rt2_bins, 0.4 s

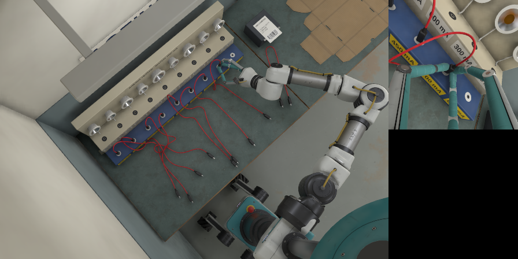R 657 -436 69, 85 -1 -52, 14 -96 25, 4, tips 0 -15 196, 0 4 198, -5 3 201. Base. Camera 381 68 1525, 12 -13 -98, -76 -64 0

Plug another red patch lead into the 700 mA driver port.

0 130 127 125 128 135 127 138 128 128 128 128 128 128 128 128 128 128 128 128
